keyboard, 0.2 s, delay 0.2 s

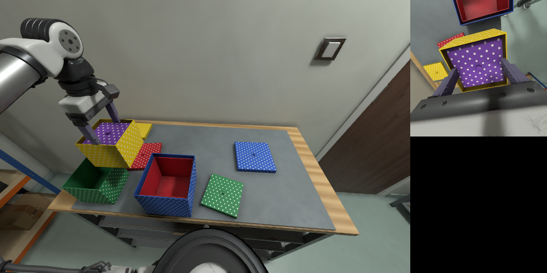R -290 283 325, -2 100 -1, -7 -1 -100, 92. Base. Camera 586, 0 69 72, 100 0 0

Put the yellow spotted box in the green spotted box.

> a40 f16 s11 e1 z5
